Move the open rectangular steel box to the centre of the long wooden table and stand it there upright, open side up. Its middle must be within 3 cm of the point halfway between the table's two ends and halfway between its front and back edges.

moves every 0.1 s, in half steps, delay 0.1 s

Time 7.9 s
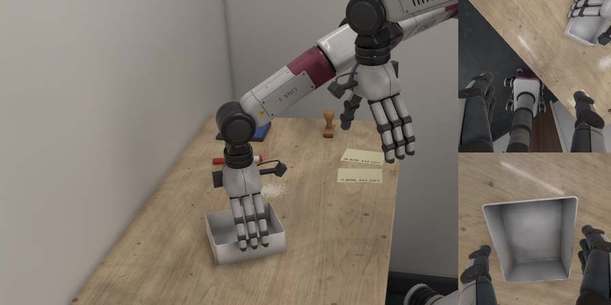C527 R494686522500600500520500402126t500418641i523581642m500581642r477581642e563594540 L556631501500600500452500588126t500576645i523426647m500426647r477426647e619547460

R516418509t500498499e520412489
R526416514e521402495
R533424516e523406500
R533438516e524420502
R526458514e518444504
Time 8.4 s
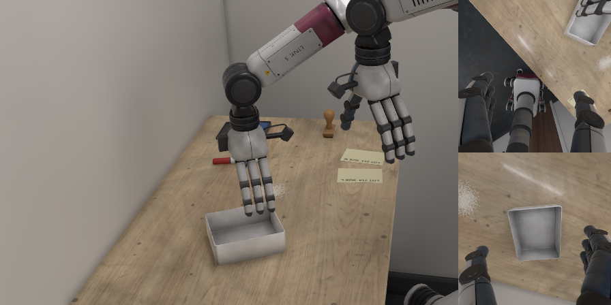C527 R498668524499600499520499402126t500415639i523583641m500583641r477583641e569571538 L556631501500600500452500588126t500576645i523426647m500426647r477426647e619547460

R513480508
hold
hold
hold
hold
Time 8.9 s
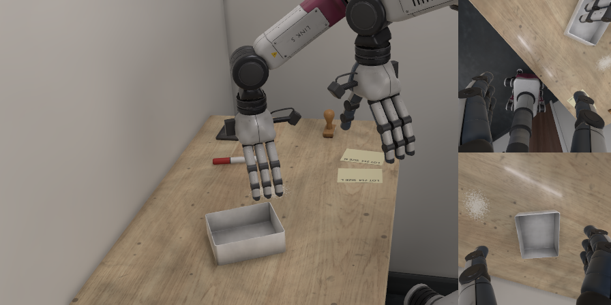C527 R502661526500600500520500402126t500415639i523583641m500583641r477583641e571564538 L556631501500600500452500588126t500576645i523426647m500426647r477426647e619547460

hold
hold
hold
hold
hold
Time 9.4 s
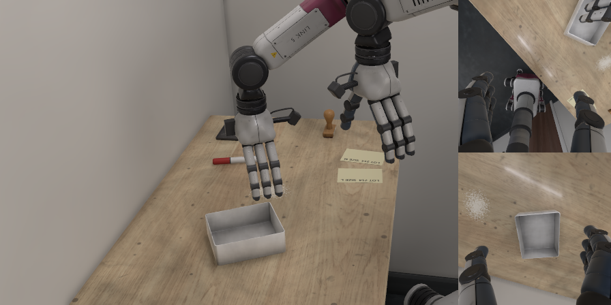C527 R502661526500600500520500402126t500415639i523583641m500583641r477583641e571564538 L556631501500600500452500588126t500576645i523426647m500426647r477426647e619547460

hold
hold
hold
hold
hold
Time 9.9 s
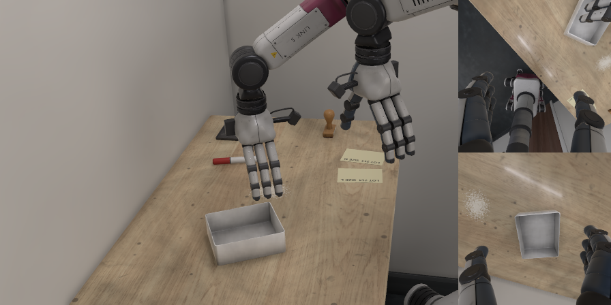C527 R502661526500600500520500402126t500415639i523583641m500583641r477583641e571564538 L556631501500600500452500588126t500576645i523426647m500426647r477426647e619547460

done
